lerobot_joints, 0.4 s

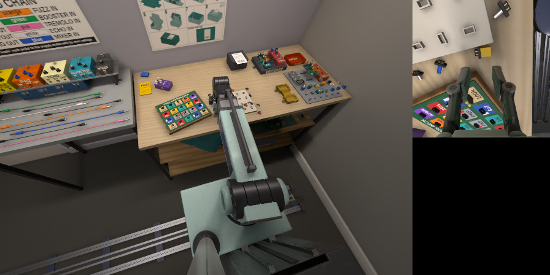R joints 8 87 41 9 3 -83 -84, 570 -61 52, 6 4 -100, -97 24 -5, 35. Torso joints 687. Base. Camera 18 152 790, 47 -13 -87, -27 -96 0
{"j1.pos": 7.8, "j2.pos": 86.7, "j3.pos": 41.2, "j4.pos": 9.4, "j5.pos": 2.5, "j6.pos": -83.3, "j7.pos": -84.0, "grip.pos": 36, "t1.pos": 687.4, "forward.pos": 0.0, "left.pos": 0.0, "turn_left.pos": 0.0}

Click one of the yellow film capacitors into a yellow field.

{"j1.pos": 8.7, "j2.pos": 85.4, "j3.pos": 42.4, "j4.pos": 10.9, "j5.pos": 0.5, "j6.pos": -83.6, "j7.pos": -89.7, "grip.pos": 36, "t1.pos": 687.4, "forward.pos": 0.0, "left.pos": 0.0, "turn_left.pos": 0.0}
